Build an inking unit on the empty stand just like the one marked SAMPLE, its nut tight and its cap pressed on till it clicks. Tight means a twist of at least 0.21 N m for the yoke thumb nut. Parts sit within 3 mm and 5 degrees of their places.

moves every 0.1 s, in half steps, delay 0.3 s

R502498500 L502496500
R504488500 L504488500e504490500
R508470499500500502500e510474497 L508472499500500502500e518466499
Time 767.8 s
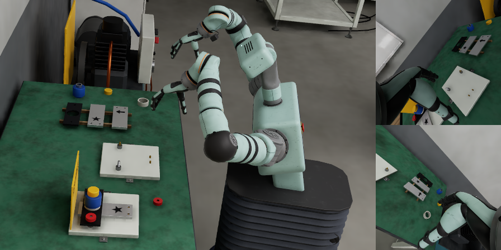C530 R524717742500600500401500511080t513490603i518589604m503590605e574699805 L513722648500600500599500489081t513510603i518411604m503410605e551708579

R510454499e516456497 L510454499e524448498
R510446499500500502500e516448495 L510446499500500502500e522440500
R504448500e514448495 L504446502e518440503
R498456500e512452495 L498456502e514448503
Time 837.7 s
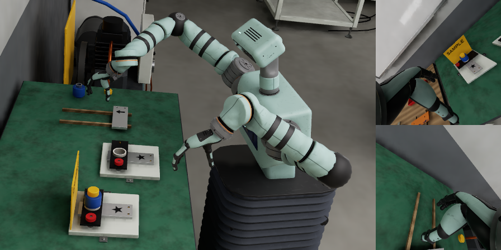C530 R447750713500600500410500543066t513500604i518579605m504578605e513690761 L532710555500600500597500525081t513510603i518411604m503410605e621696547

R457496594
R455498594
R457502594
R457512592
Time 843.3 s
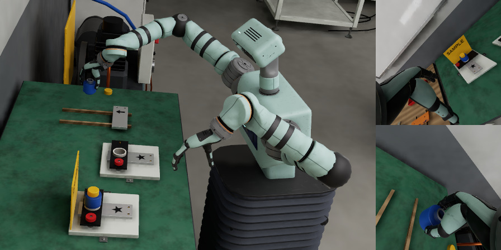C530 R438752731500600501410500544043t513512604i518568605m503568605e516694768 L532710556500600500597500525081t513510603i518411604m503410605e621696547

R547496410
R547496410
R545496410t500512499
R545496412
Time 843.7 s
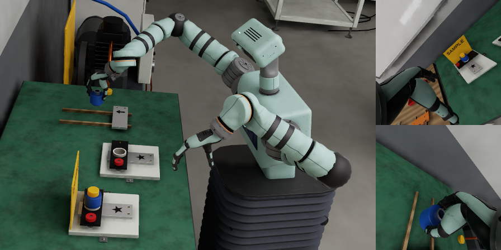C530 R448752710500600501410500544043t513512604i518568605m504568605e513691760 L531710556500600500597500525081t513510603i518411604m503410605e621696547

R547496412
R547496410
R545496412
R545498414
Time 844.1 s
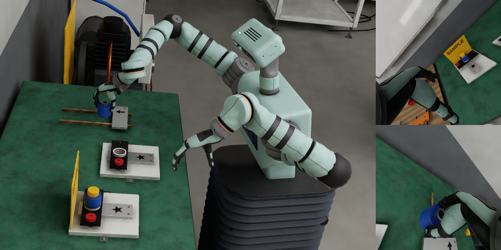C530 R458752690500600501410500544044t513512604i518568605m504568605e509688746 L532710555500600500597500525081t513510603i518411604m503410605e621696547

R545502414
R544508416
R537520433
R528530452
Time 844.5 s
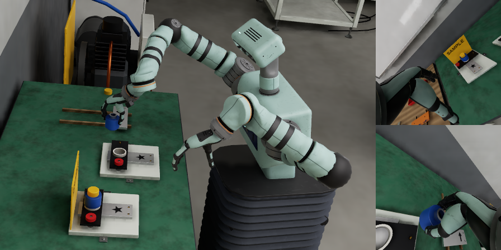C530 R466752673500600501410500544044t512512605i518568605m504568605e507687730 L532710555500600500597500525081t513510603i518411604m503410605e621696547

R516530475
R506524494
R502514502
hold
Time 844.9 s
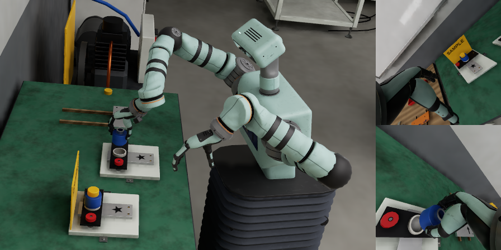C530 R475757654500600501410500544044t512512605i518568605m504568605e508689715 L532710555500600500597500525081t513510603i518411604m503410605e621696547

hold
hold
hold
R500496504
